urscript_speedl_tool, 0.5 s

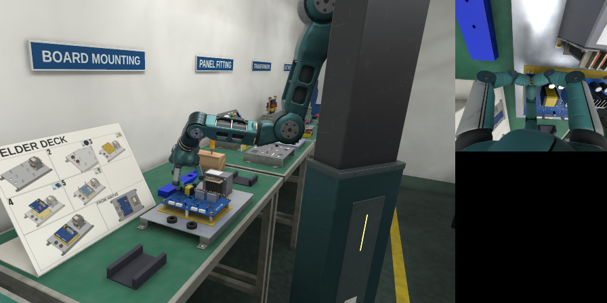R -123 415 977, 0 100 0, 65 0 -76, 6, tips 0 -11 136, 10 6 136, -10 6 136. Base. Camera 1270, 2 27 96, 100 -6 0

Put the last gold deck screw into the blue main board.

speedl(in_tool([0.000, 0.000, 0.002, 0.00, 0.00, 0.00]), a=5)
rq_move(236)
set_thumb([0.000, -0.008, 0.001])
set_index([0.007, 0.007, 0.003])
set_middle([-0.008, 0.004, 0.003])
set_base([0.000, 0.000, 0.000])
